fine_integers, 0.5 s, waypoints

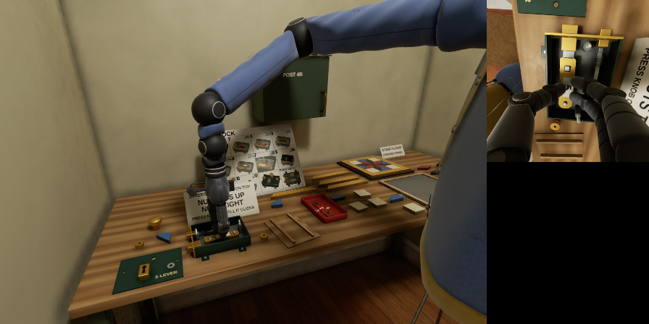R 648 35 49, -5 3 -100, 86 -50 -5, 6, tips 0 -15 176, 15 14 177, -15 14 177. Base. Camera 160 427 484, 66 -68 -34, -73 -68 -5
64791,3507,4871,-26856,-15422,414,627,0,-1507,17589,1517,1373,17732,-1517,1369,17734,0,0,0

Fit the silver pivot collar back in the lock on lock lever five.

64789,3564,6226,-26911,-15364,444,1629,0,-2053,17655,1517,1879,17831,-1517,1847,17773,19,-71,4
